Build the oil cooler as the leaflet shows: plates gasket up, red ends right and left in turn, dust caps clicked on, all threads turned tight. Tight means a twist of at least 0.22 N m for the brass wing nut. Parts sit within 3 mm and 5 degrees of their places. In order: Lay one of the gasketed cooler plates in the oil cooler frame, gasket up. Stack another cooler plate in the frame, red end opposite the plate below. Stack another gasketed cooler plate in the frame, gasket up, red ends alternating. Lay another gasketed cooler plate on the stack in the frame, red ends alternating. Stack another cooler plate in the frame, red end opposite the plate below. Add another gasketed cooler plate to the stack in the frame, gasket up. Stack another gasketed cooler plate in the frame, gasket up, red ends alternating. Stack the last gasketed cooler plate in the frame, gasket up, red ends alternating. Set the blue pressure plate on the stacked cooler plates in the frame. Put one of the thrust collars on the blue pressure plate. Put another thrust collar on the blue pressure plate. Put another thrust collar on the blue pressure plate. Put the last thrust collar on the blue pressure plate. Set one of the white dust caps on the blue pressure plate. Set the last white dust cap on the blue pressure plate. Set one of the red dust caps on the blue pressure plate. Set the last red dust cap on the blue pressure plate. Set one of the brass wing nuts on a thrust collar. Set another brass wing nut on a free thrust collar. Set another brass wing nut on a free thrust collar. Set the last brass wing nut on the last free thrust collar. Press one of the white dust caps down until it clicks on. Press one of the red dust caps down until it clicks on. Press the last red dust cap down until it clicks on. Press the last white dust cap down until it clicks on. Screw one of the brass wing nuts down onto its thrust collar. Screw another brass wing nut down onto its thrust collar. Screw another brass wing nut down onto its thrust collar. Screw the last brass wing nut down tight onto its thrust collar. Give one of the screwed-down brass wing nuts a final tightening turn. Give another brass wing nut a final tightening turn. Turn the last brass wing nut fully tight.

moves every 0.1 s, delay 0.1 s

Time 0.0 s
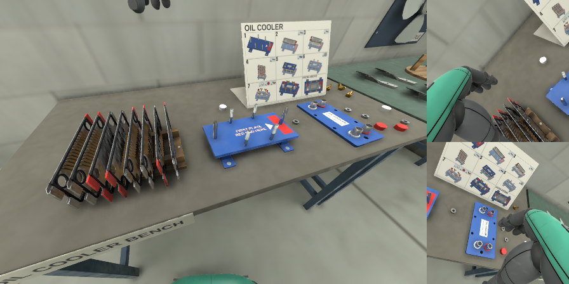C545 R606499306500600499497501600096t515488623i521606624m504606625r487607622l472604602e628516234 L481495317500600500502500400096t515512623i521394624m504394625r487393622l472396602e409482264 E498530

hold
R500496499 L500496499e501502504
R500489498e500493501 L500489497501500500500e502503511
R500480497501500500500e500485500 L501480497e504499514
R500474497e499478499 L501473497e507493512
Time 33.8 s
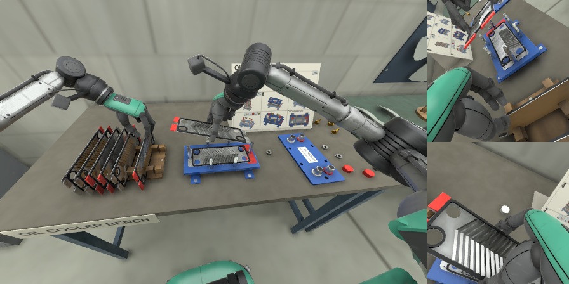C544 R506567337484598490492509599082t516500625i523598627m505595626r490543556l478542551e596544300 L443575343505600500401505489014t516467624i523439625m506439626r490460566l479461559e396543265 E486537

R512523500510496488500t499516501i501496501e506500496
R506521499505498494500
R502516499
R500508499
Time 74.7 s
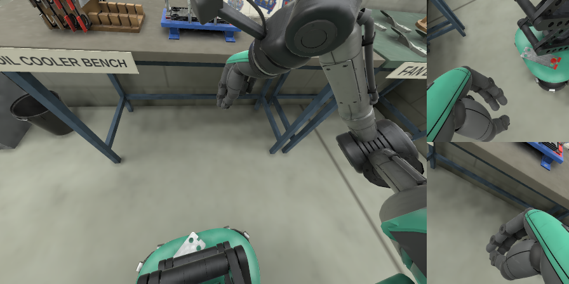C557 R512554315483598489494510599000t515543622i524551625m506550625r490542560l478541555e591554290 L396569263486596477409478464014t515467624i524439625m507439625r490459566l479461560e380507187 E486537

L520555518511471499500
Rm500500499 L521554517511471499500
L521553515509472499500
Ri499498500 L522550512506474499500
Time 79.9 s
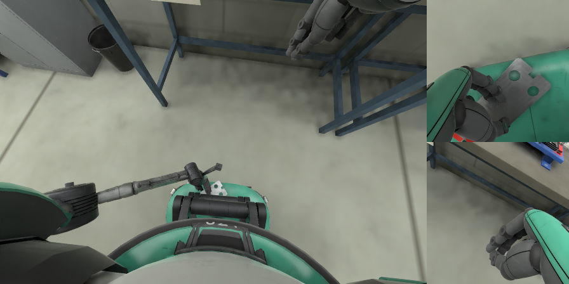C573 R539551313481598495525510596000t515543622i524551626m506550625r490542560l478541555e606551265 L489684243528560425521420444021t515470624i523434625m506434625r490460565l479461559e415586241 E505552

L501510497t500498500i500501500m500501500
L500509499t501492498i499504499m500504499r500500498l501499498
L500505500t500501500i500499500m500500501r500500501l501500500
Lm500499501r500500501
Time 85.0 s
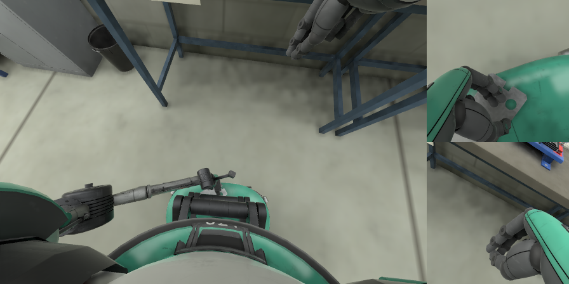C573 R539551313481598495525510596000t515543622i524551625m506550625r490542560l478541555e606551265 L503686245520572434506431427022t515471625i523435625m506433625r490460566l479461560e424590240 E505552

L514505499505504498500t500496499m500502500r500500499l500500499
L506508500502502499500t501490497i499505498m500504498r501500497l501500497
L501507500t499500500i500500499m500501500r501500500l501500500
Lt499502501i500499501r500500501
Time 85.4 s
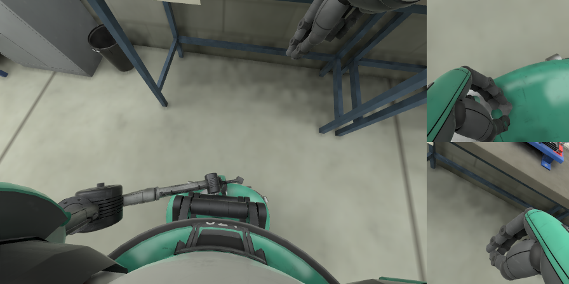C573 R539551313481598495525510596000t515543622i524551625m506550625r490542560l478541555e606551265 L508689245518576437501436423010t516464623i523440625m506438624r490460565l479461558e428591241 E505552

L500501500i501497501
Rt499501500
Lt500501500
Lt500506500i500494500m500494500
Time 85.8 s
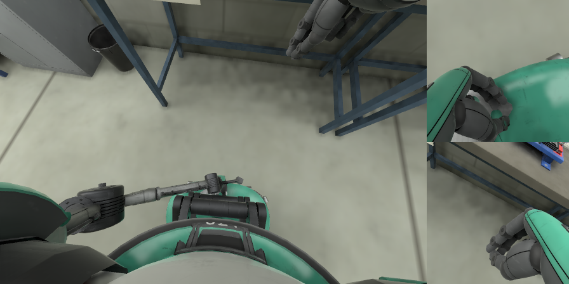C573 R539550313481598495525510596000t515543622i524551626m506550625r490542560l478541555e606551265 L508689245518575437501436423016t515468625i524438625m506438625r490460566l479461560e428591241 E505552

Lt500512500i500489500m500489500
Li500489500m500489500
hold
Lm500497500
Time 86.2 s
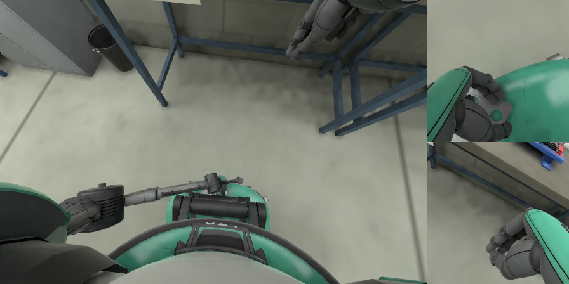C573 R539551313481598495525510596000t515543622i524551626m506550625r490542560l478541555e606551265 L508689245519575437501436423038t515479625i524427625m506427625r490460566l479461560e428591241 E505552

hold
Lm500498500
Rt499500500
Lm500497501
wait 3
L500500500m500497500
hold
hold
L500497500499499499500t501496500i500503500m500502500
L500494500497496499500i500501500m500501500
L501494500494493498500t501491498i499503499m500504499r500500498l500500499
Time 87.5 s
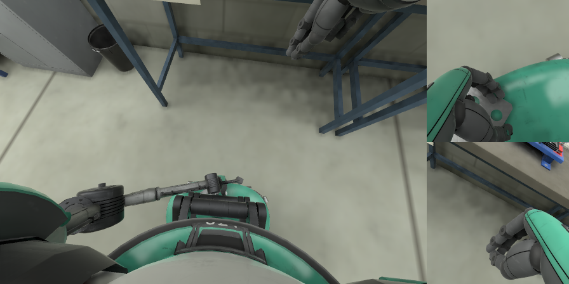C573 R539551313481598495525510596000t515543622i524551626m506550625r490542560l478541555e606551265 L508688245520575437501435424037t515479625i524427625m506426625r490460566l479461560e427591241 E505552

L501496501492490498500t501489498i499505500m500506499r500500497l500500497
L501498501491489497500t500497500i500504500m500504500r501500500l500500501
L501499501491488497500t499500501m500503501r500500501l500500501
L500500500491488497500t499501501i500504500m500503501
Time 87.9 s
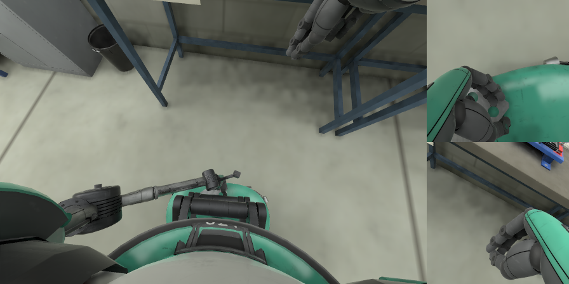C573 R539551313481598495525510596000t515543622i524551626m506550625r490542560l478541555e606551265 L509687245530568433508428431024t516470623i523431625m506431624r490460564l479461558e426591240 E505552

L500500500492489497500m500504500
L501502501494493498500t500498500i500504500m500504500
L501503501497496499500t500496499i500501500m500502499
Lt500499500i500501500m500501500
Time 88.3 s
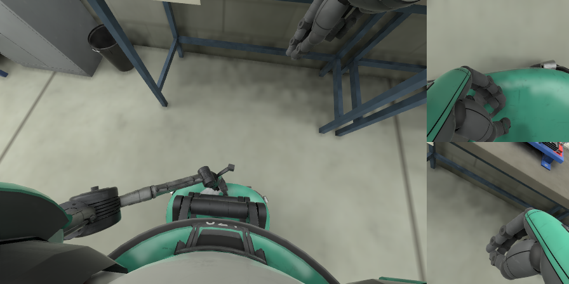C573 R539550313481598495525510596000t515543622i524551626m506550625r490542560l478541555e606551265 L510687245543558431515420442020t515471624i524435625m506435625r490460566l479461560e426591239 E505552

Lt500497500i500501500m500502500
L500500500500500500500t501492498i500504499m500504499r500500498l500500498
Lt500499500i500501500m500501500r500500501l501500500
Lt500506501i500496501m500496501r500500501
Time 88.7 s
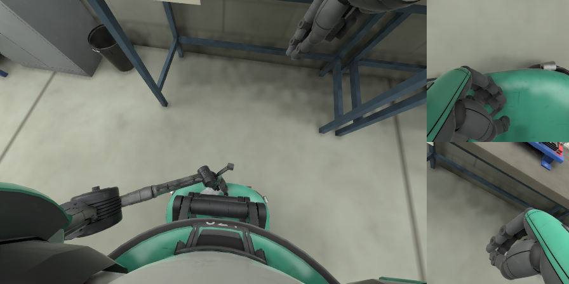C573 R539551313481598495525510596000t515543622i524551626m506550625r490542560l478541555e606551265 L510687245544558431515420443012t516465623i524438625m506438624r490460565l478461559e426591239 E505552

Lt499514502i500489501m500489501l500500501
Lt500514500i500489500m500488500
Lt500509500m500492500
hold
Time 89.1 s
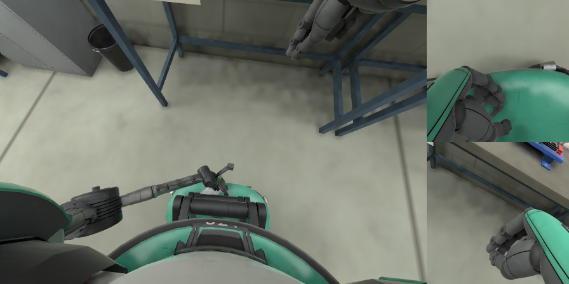C573 R539551313481598495525510596000t515543622i524551626m506550625r490542560l478541555e606551265 L510687245544558431515420442036t515478624i524428625m506428625r490460566l478461560e426591239 E505552

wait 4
Rm499500500
hold
hold
Lt500502500i500498500m500498500
hold
hold
Rm501499499
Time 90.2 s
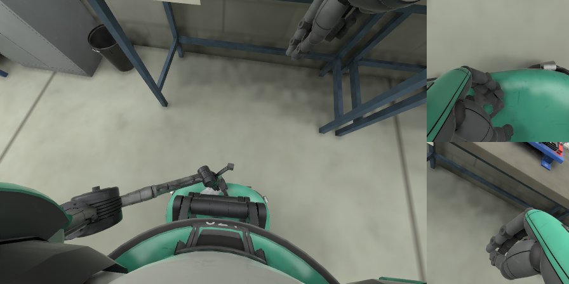C573 R539551313481598495525510596000t515543622i524551626m505550625r490542560l478541555e606551265 L510687245544558431515420442043t515482624i524424625m506425625r490460566l478461560e426591239 E505552

Lm500498500
hold
Rm500499500 L498500502500499500500
L496500505500496500500m500497500
L494500507500494500500
L494500507500494500500
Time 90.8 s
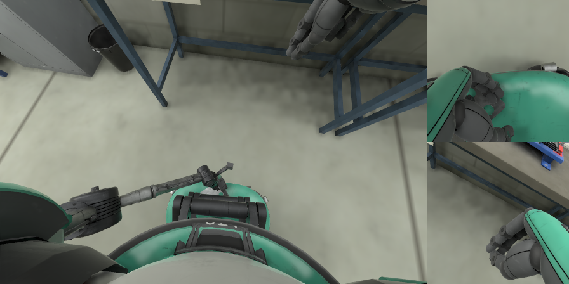C573 R539551313481598495525510596000t515543622i524551626m505550625r490542560l478541555e606551265 L509687247546558433518420443043t515483624i524424625m506426625r490460566l478461560e425590239 E505552

Rt500501500 L494500506500494500500
L493500506500494500500m500496501
L493500507499494500500
L493500507499494500500
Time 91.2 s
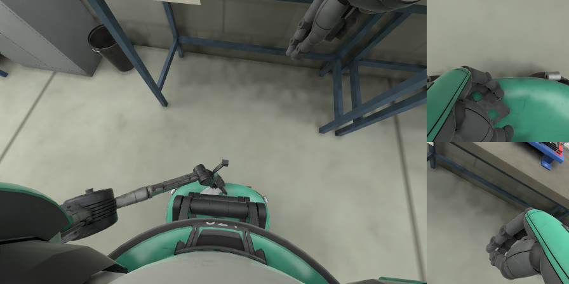C573 R539551313481598495525510596000t515543622i524551626m505550625r490542560l478541555e606551265 L506687250552558437523420445043t515483624i524424625m506425625r490460566l478461560e423590238 E505552

L493501507500494500500
Rm500499499 L493501506500493500500
L494501504500495500500
Lm499496501
